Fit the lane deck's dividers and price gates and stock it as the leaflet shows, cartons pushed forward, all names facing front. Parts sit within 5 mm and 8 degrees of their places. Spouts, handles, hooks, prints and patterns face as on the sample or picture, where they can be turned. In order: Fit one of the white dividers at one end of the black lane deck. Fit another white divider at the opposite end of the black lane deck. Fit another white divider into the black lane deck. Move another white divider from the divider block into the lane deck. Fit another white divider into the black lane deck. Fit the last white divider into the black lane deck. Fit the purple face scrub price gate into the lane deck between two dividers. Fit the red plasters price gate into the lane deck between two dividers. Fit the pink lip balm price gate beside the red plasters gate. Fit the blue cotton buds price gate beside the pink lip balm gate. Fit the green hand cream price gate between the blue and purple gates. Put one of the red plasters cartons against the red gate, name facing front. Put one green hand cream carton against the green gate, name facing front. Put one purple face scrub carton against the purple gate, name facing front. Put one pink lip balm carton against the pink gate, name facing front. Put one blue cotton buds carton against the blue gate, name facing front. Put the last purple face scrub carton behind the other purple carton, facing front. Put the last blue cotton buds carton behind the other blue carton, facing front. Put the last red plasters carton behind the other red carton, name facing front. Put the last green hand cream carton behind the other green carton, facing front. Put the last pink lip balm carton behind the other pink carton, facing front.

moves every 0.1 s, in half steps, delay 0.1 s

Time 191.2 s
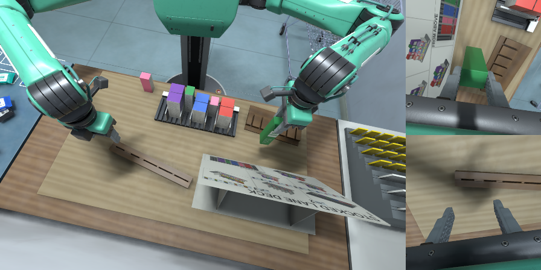C567 R436636297500600500598500482063e377585370 L560619309500600498529502596038e626586371

L426464534500598500500e463492472
L427486532499600502500e465500473
L425496531499600502500e465504473
L426498534501598503500e461506471
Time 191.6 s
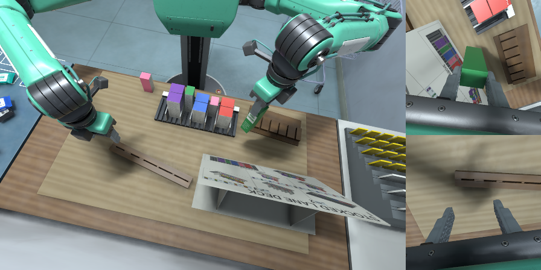C567 R437636297500600500598500482063e377585370 L544615315498600498587503550038e619585366

L425498536501600503500e458500472
L426498534501598503500e459482479
L428500535501598503500e454486476
L426498534501600503500e448500471
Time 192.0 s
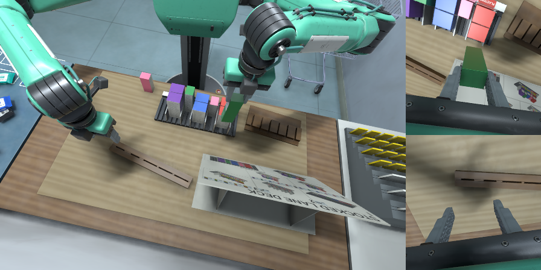C567 R436636297500600500598500482063e377585370 L527614322495600501597505477038e610582361

L428500535502600501500e445514467
L428498535504600502500e441490474
L428500535504600502500e439484478
L431498534504598502500e435490478
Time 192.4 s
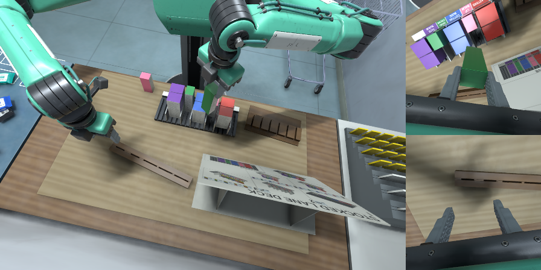C567 R436636297500600500598500482063e377585370 L511615329497600506555507417038e597581355

L431498534504598502500e432482483
L437498531502588501500e438484486
L451498526502572501500e446484490
L471498517502546501500e468484497
